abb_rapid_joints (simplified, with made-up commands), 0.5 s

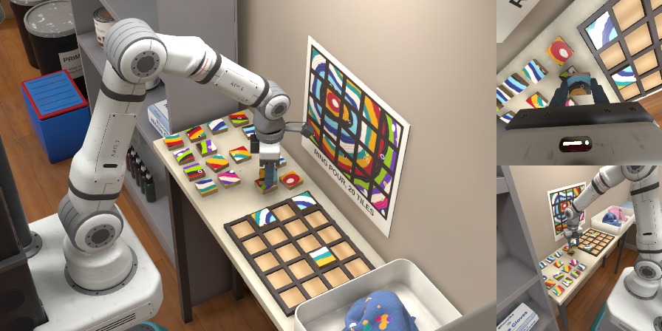R joints 1 16 117 1 46 30, 504 -4 866, 1 1 -100, -52 -86 -1, 43. Torso joints 372. Camera -172 -1079 2057, 37 64 -68, 87 -50 0
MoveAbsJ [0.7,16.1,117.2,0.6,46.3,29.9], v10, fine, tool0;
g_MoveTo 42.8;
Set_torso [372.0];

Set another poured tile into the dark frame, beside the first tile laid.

MoveAbsJ [17.0,17.9,114.9,-0.5,47.1,54.4], v300, fine, tool0;
g_MoveTo 32.9;
